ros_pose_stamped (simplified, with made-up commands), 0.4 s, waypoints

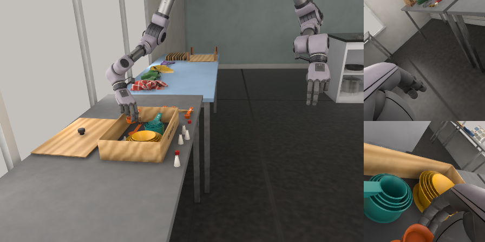R 421 -363 91, 0 0 -100, 62 78 0, 44, tips 15 16 124, 23 75 125, 5 74 125, -12 41 60, -27 39 54. L 331 400 210, 0 0 -100, -100 0 0, 96, tips 15 10 123, 26 -104 125, 5 -104 125, -11 -40 66, -27 -38 59. Base. Camera 1503 261 573, -87 -30 -38, -31 95 -4
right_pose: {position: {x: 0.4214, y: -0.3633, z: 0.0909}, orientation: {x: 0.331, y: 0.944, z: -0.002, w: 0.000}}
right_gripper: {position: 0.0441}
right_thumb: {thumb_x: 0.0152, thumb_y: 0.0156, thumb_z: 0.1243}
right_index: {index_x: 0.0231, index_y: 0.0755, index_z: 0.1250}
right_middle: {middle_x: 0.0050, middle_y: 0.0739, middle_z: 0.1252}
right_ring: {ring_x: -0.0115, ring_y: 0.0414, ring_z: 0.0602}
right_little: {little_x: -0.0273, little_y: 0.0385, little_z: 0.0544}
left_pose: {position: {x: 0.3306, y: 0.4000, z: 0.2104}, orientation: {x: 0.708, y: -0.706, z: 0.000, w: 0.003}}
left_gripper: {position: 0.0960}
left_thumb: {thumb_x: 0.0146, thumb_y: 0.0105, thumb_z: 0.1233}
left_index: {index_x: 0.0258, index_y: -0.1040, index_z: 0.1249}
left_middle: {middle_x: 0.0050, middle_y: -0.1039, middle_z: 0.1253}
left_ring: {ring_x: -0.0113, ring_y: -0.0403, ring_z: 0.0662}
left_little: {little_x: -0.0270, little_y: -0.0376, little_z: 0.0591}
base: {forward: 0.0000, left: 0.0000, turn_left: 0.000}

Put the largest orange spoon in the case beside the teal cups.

right_pose: {position: {x: 0.4205, y: -0.3621, z: 0.0666}, orientation: {x: 0.328, y: 0.945, z: -0.004, w: -0.008}}
right_gripper: {position: 0.0291}
right_thumb: {thumb_x: 0.0149, thumb_y: 0.0213, thumb_z: 0.1240}
right_index: {index_x: 0.0231, index_y: 0.0727, index_z: 0.1246}
right_middle: {middle_x: 0.0050, middle_y: 0.0705, middle_z: 0.1245}
right_ring: {ring_x: -0.0114, ring_y: 0.0409, ring_z: 0.0604}
right_little: {little_x: -0.0271, little_y: 0.0381, little_z: 0.0547}
left_pose: {position: {x: 0.3307, y: 0.4001, z: 0.2105}, orientation: {x: 0.708, y: -0.706, z: 0.000, w: 0.003}}
left_thumb: {thumb_x: 0.0148, thumb_y: 0.0110, thumb_z: 0.1234}
left_index: {index_x: 0.0254, index_y: -0.1042, index_z: 0.1253}
left_middle: {middle_x: 0.0050, middle_y: -0.1032, middle_z: 0.1253}
left_ring: {ring_x: -0.0113, ring_y: -0.0403, ring_z: 0.0663}
left_little: {little_x: -0.0271, little_y: -0.0376, little_z: 0.0592}
base: {forward: 0.0000, left: 0.0001, turn_left: 0.000}
